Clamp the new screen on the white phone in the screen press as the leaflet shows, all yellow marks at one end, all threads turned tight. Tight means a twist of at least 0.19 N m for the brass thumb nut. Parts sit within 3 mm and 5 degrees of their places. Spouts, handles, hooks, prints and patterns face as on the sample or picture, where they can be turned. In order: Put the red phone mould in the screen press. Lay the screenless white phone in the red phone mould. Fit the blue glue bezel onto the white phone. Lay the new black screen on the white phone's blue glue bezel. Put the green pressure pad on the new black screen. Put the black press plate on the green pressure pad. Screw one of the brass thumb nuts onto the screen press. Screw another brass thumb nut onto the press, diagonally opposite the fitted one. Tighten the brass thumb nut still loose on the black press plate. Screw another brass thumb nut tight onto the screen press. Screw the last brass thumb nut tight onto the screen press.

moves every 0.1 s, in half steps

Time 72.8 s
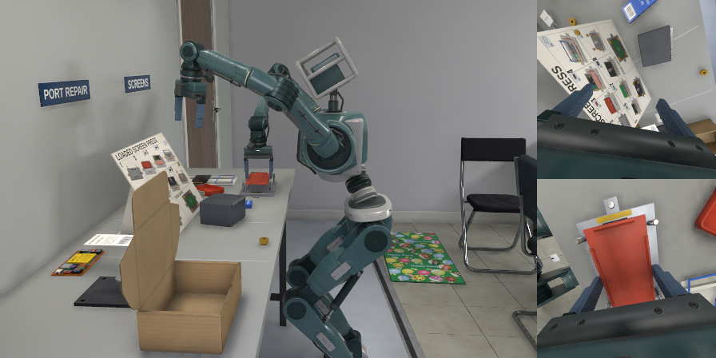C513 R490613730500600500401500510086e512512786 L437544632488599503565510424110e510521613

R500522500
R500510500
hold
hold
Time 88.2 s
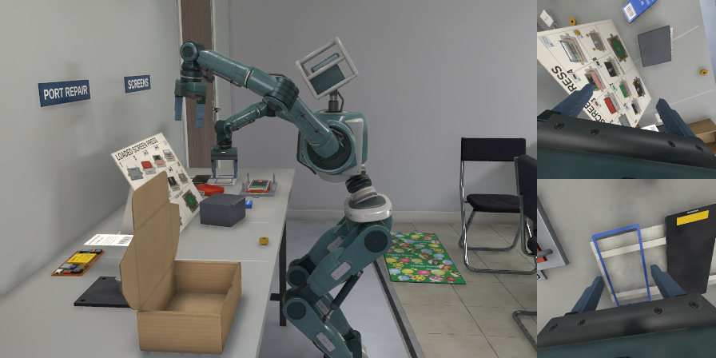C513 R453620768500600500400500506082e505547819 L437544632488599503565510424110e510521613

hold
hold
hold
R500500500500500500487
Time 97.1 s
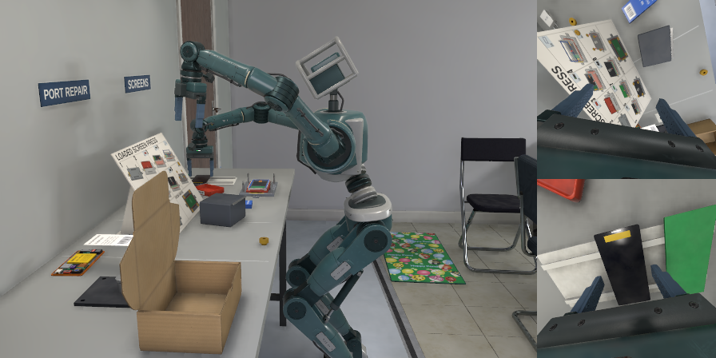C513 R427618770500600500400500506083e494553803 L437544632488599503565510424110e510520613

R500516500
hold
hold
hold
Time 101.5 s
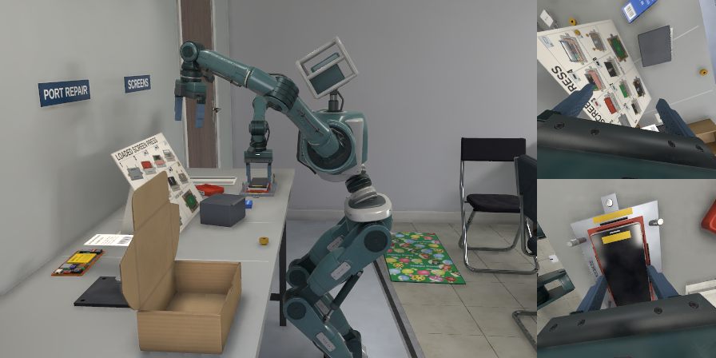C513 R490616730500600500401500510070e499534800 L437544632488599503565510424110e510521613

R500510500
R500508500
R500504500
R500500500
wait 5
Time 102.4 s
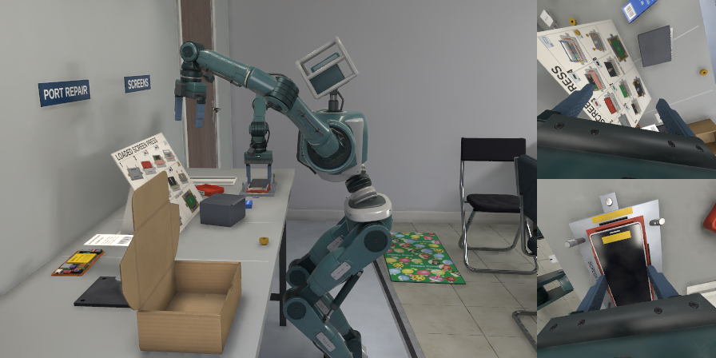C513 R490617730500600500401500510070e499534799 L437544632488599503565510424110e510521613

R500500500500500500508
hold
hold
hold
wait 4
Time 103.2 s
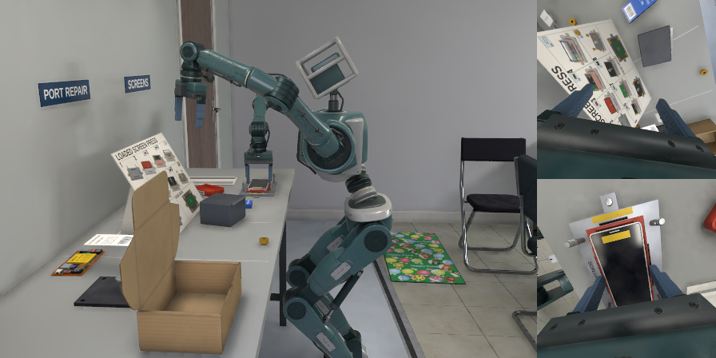C513 R490617730500600500401500510078e499534799 L437544632488599503565510424110e510521613

R500492500
R500480500500500500505
R500460500501498501500
R500448500
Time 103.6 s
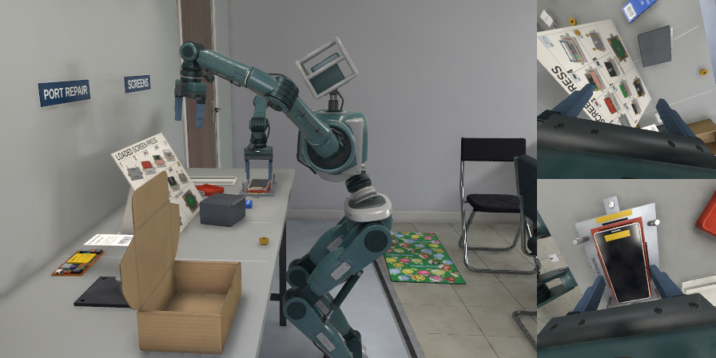C513 R490611730500600501400500510078e500532800 L437544632488599503565510424110e510521613

R500446500500496500500
R500452500
R500466500500498500500
R500480500
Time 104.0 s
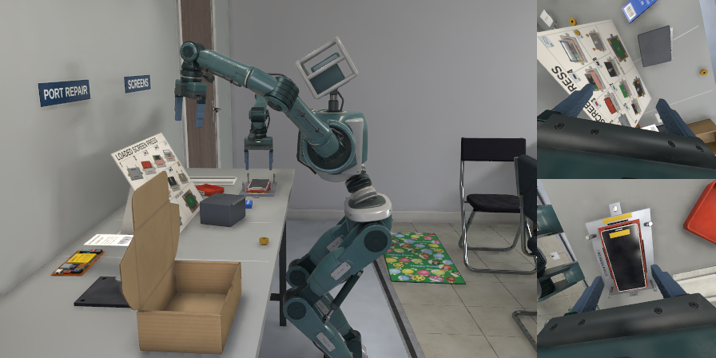C513 R490602730500600500400500508083e503529802 L437544632488599503565510424110e510521613

hold
R500498500
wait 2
B501500505
B502500518
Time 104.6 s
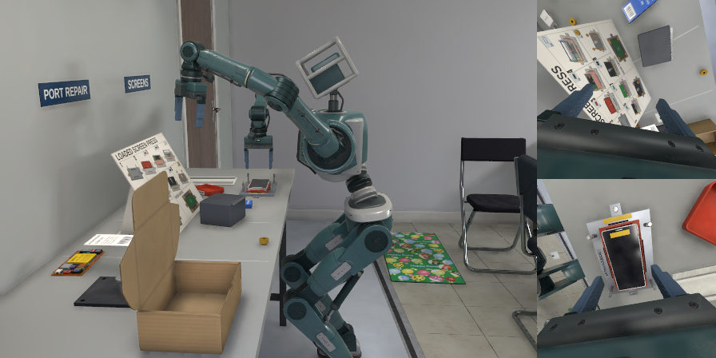C513 R490602730500600500400500507083e503529802 L438544631488599503565510425110e510521612

B504501536
B506502551
B507502560
B507502561
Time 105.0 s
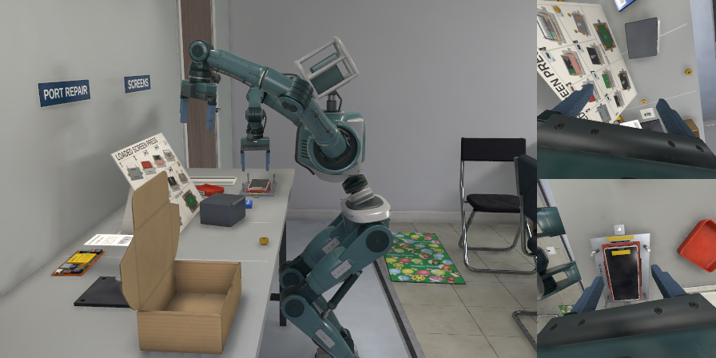C513 R486602719500600500400500494083e489529791 L448544614487599501575510434110e522521605

B506502554
B505501540
B503500522
hold
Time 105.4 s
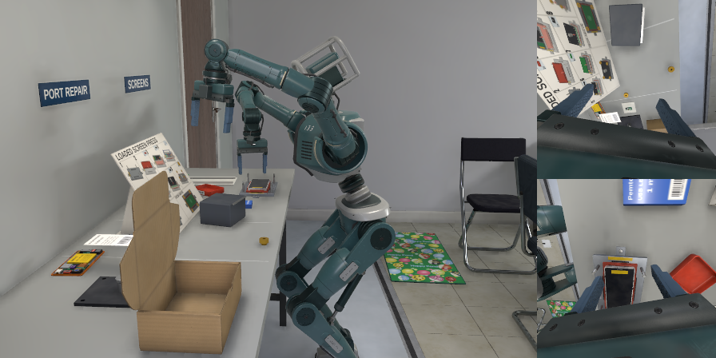C513 R484602708500600501402500482083e478529780 L459544599487599500582511444110e534521600

hold
hold
hold
R499500501
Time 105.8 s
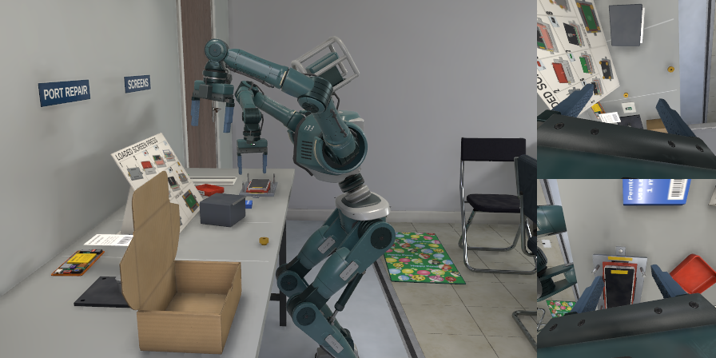C513 R484602708500600500402500482083e478529781 L459544599487599500582510444110e534521600

R489500509
R476500519
R451500536500502500500
R430500552500504500500
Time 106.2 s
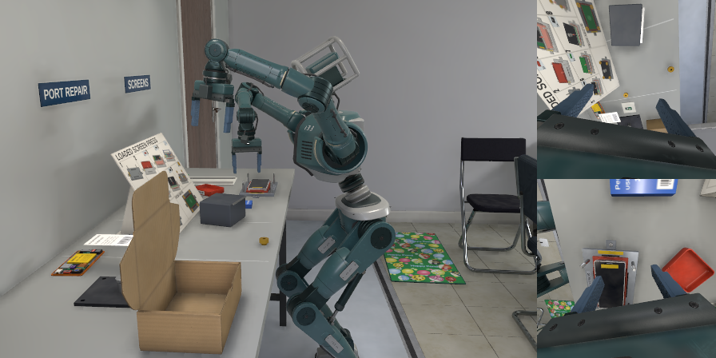C513 R476602714500600500401500483083e478531785 L459544599487599500582510444110e534521600

R415502562500506500500
R409502568500506500500
R405500572500506500500e512522554
R403500573500508500500e513518544
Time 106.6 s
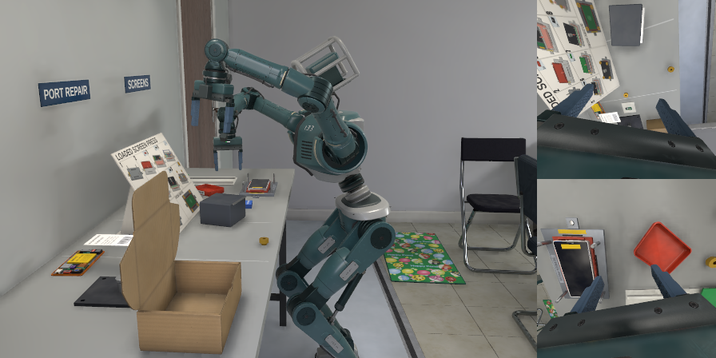C513 R457602728501600500401501487083e480536798 L459544599487599500582510444110e534520600

R402500572500510503500
R403500571501510501500
R405500569500508500500
R403502571500510500500
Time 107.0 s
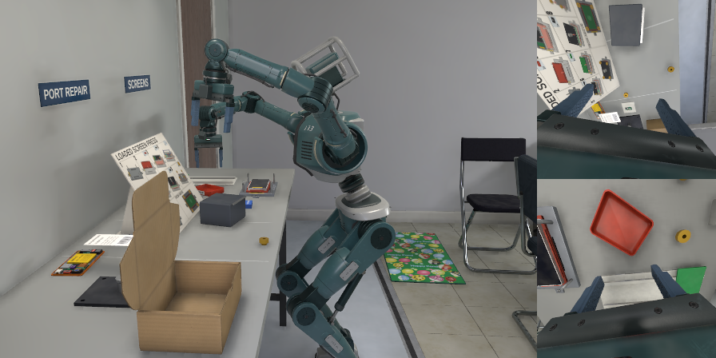C513 R437602744501600500400501494083e481541804 L459544599487599500582510444110e534521600

R405502572500510503500
R405500572501510501500
R405500569500508500500e484512482
R405504569500508500500e478514471
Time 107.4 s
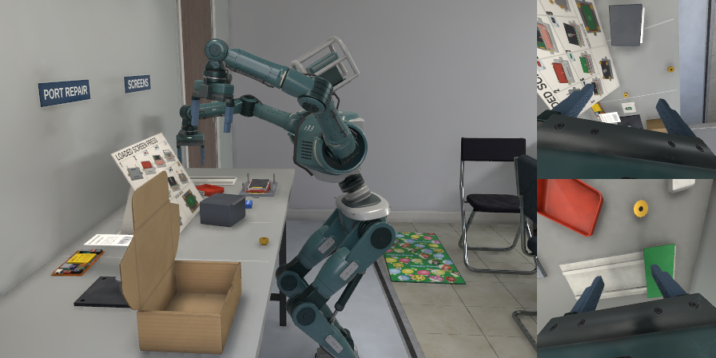C513 R419603757501600500400501500083e479545802 L459544599487599500582510444110e534520600

R406510568500506503500
R412522562500506503500
R437538542
R465550522501502501500
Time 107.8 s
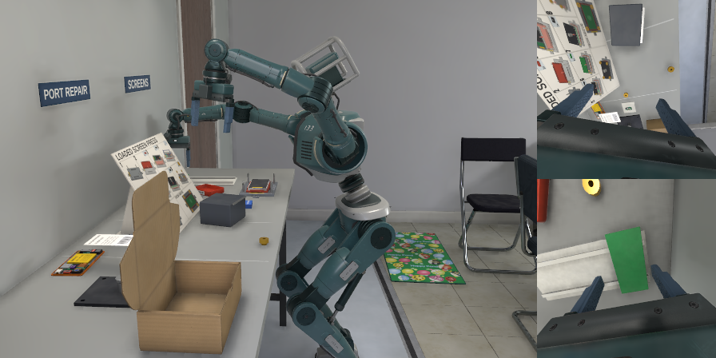C513 R401609771500600500400501505083e473551794 L458544599487599500582510444110e534521600

R486544506
R496530499
R500514497
R500504500
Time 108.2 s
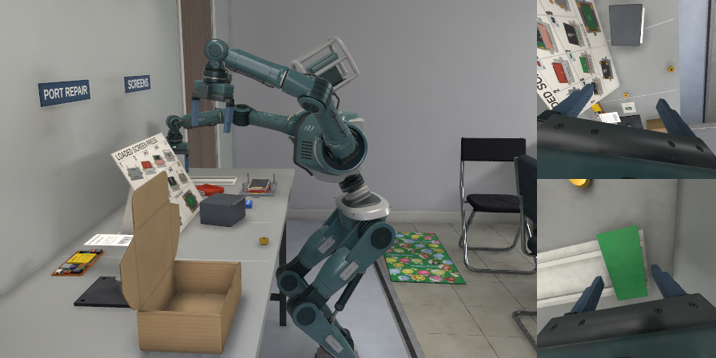C513 R401614771500600500400500505083e472554793 L459544599487599500582510444110e534521600

hold
hold
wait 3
R500508500499502499500
R503516500
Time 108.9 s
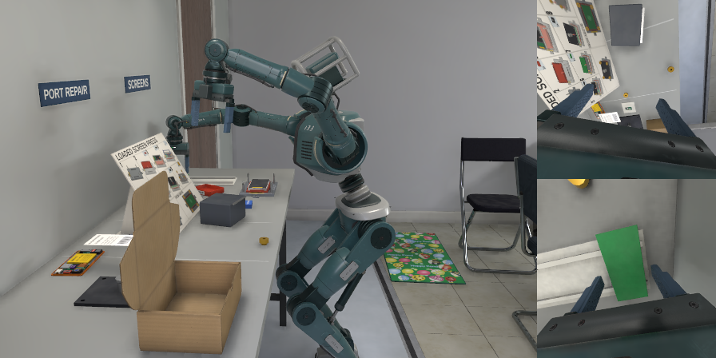C513 R401615771500600500400500506083e472555793 L459544599487599500582510444110e534521600

R503526500500502500500
R501532501500502500500
R501528501
R500516500
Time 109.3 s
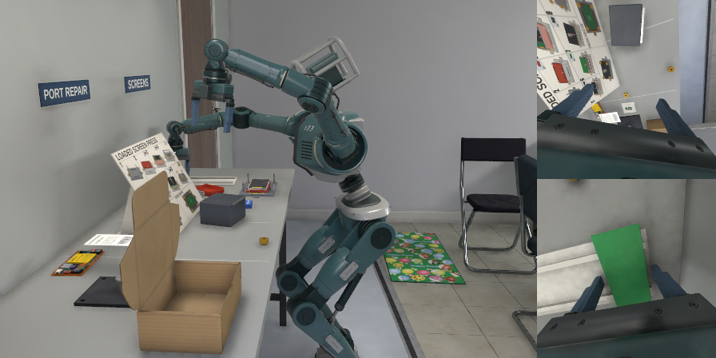C513 R401621771500600500400500507083e472557794 L458544599487599500582510444110e534521600

R500506500
R500504500
hold
R500500500500500500485
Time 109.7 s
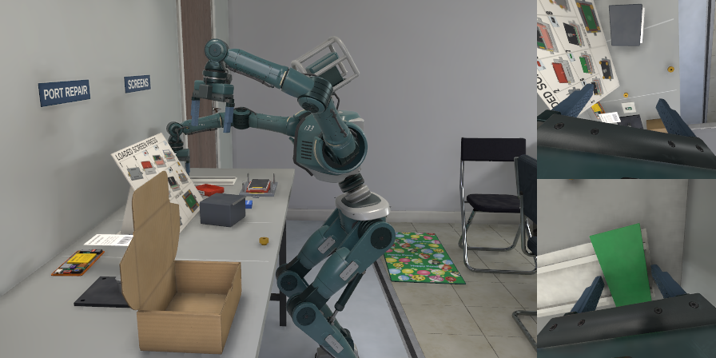C513 R401621771500600500400500507083e472558794 L459544599487599500582510444110e534521600

hold
hold
hold
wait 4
R500486500
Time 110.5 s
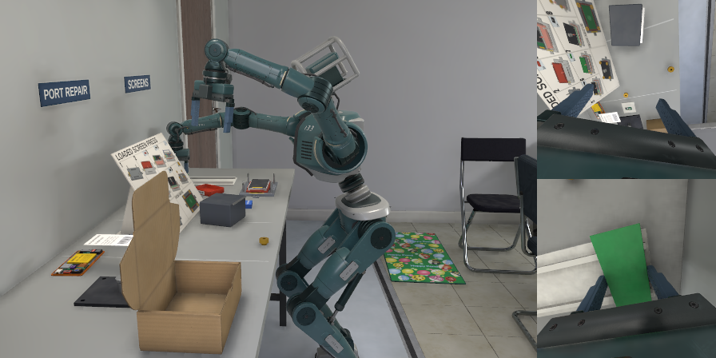C513 R401621771500600500400500507070e472558794 L459544599487599500582510444110e534521600

R501468499
R504440499
R513420496
R539422483500502500500
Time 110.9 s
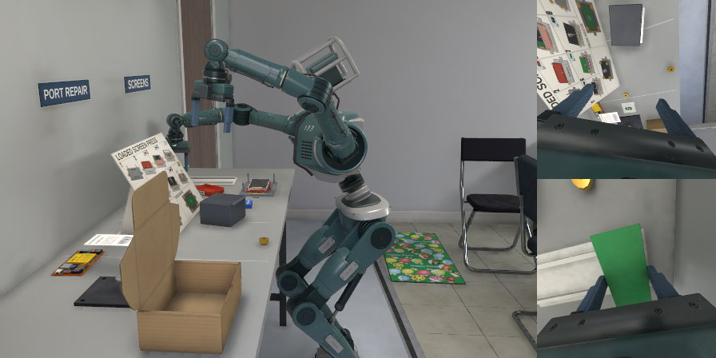C513 R401613771500600500400500507070e473552795 L458544599487599500582510444110e534521600

R570438468e535452548
R593464459e545456557
R604484453500502500500
R607498450
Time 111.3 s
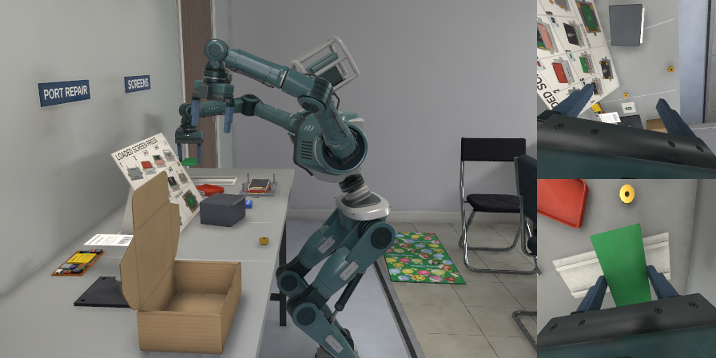C513 R419601763500600500400500508070e481544806 L459544599487599500582510444110e534521600

R608502449
R608502449
R608502449499502499500
R608502449e517484511
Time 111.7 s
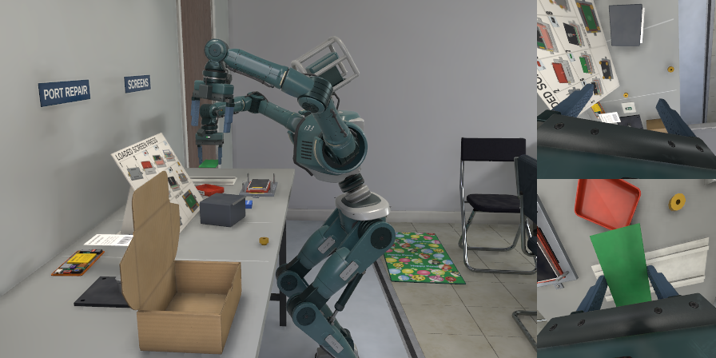C513 R442601752499600500400499509070e487542813 L459544599487599500582510444110e534521600

R607502450501502499500
R608502452501502499500
R608502449499502499500
R608502449499502499500
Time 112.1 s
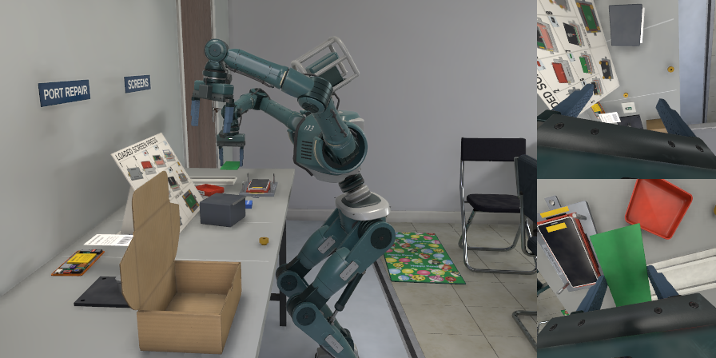C513 R462601743499600500400499510070e489538813 L459544599487599500582510444110e534521600

R607504450e494470472
R603514452e488468461
R593526456e482476455
R563544469500502497500e477494458
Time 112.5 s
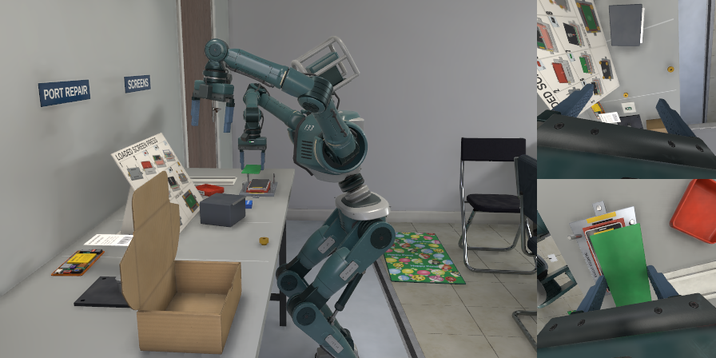C513 R486604732499600500401499510070e486532805 L459544599487599500582510444110e534520600

R531554485e477510472
R511546494499500499500e481514485
R503530497
R501514499
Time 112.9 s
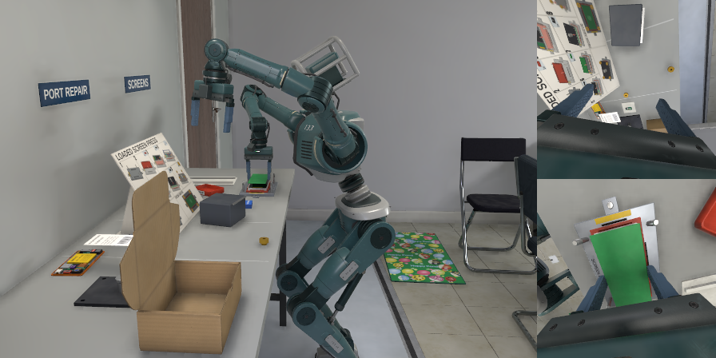C513 R490613730500600500401500511070e483534801 L459544599487599500582510444110e534520600

hold
hold
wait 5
R499504501
R499508501
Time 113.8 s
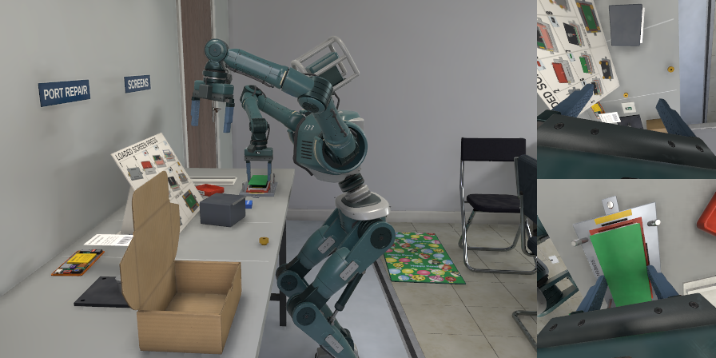C513 R490614730500600500401500511070e482534801 L459544599487599500582510444110e534520600

R500510500
R500508500
R500508500
R500510500
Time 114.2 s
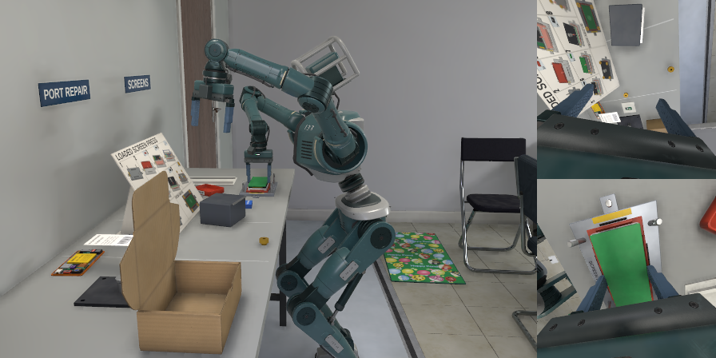C513 R490616730500600500401500511070e482535800 L459544599487599500582510444110e534520600

R500510500
R500506500
R500500500
hold
hold
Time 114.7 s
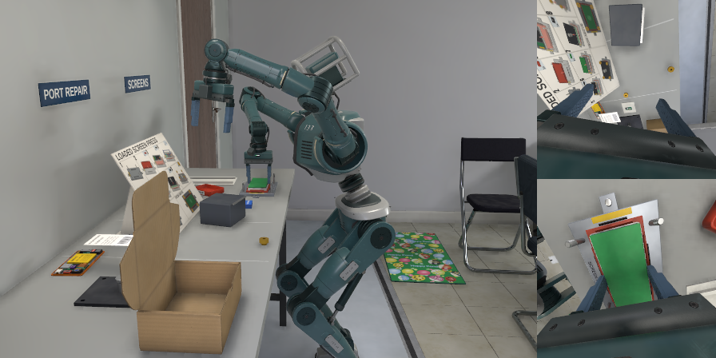C513 R490617730500600500401500511070e481536800 L459544599487599500582510444110e534520600

hold
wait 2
R500500500500500500508
hold
hold
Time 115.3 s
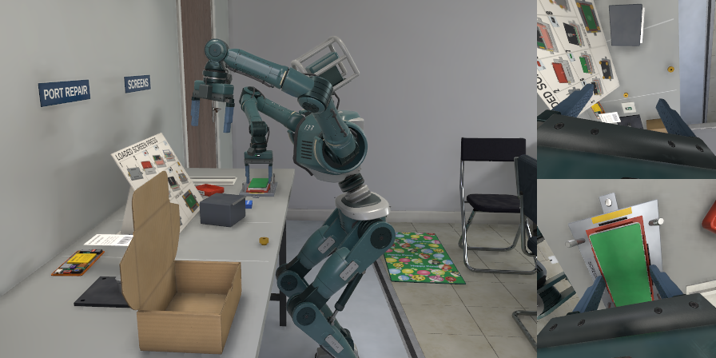C513 R490617730500600500401500511078e481536800 L459544599487599500582510444110e534520600

hold
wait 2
R500488500
R500474500500502500467
R500452500500512500500
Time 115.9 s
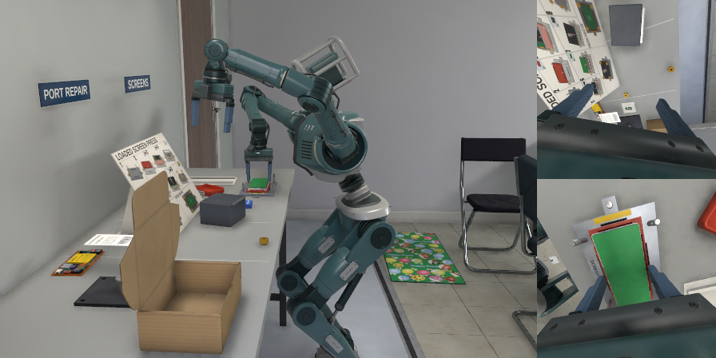C513 R490613730500600500401500512069e482535801 L459544599487599500582510444110e534520600

R500438500501524499500
R500434500501530499500
R500440500500530500500
R500458500500522500500
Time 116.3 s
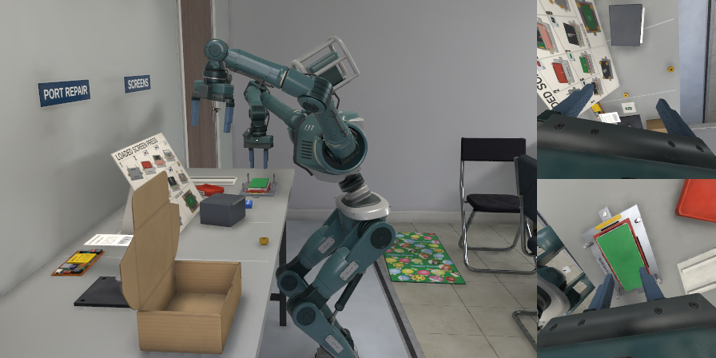C513 R490600730500600500405500532045e487529803 L459544599487599500582510444110e534520600

R499476501
R500490500
R500496500500500500500
hold
hold
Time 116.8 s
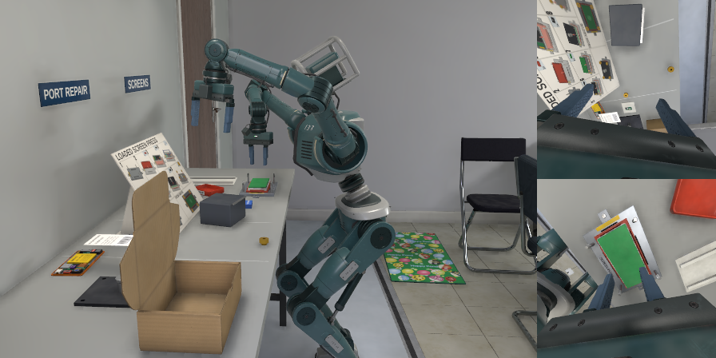C513 R490598730500600500406500535045e488528804 L459544599487599500582510444110e534520600

hold
B500501500
B501503500
B501505500
B502507500
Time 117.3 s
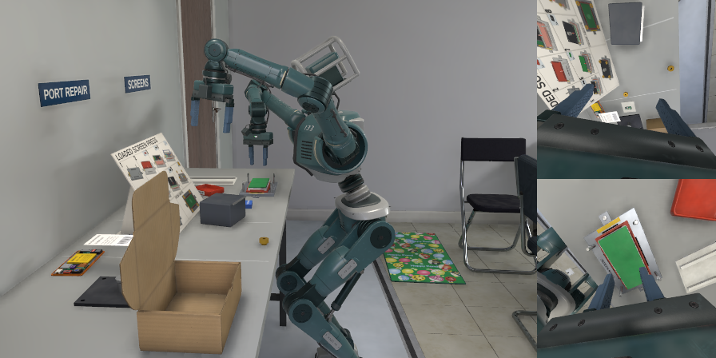C513 R490598729500600500406500535045e488528803 L458544598487599500582510444110e534520599

B503509500
B503512500
B503514500
B504516500
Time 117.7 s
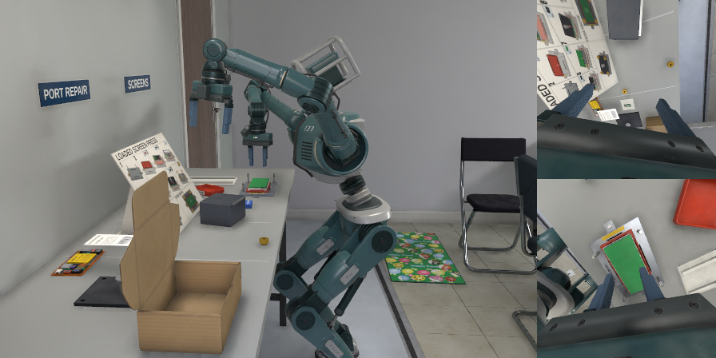C513 R489598723500600500406500535045e488528798 L458544592487599500582510444110e533520594

B505517500
B505519500
B506521500
B506524500
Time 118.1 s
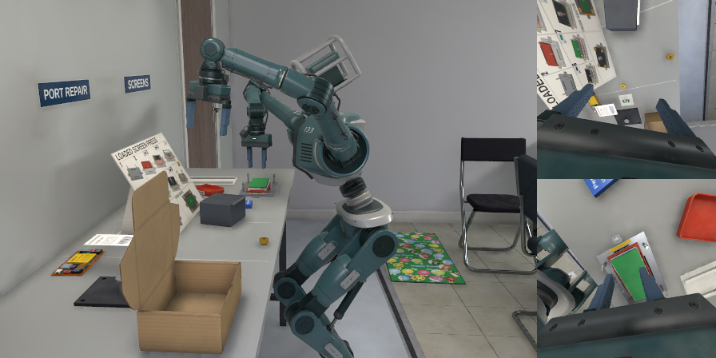C513 R488598715500600500406500535045e487528790 L457544584487599500582510444110e532520585

B507525500
B507526500
B507528500
B508530500
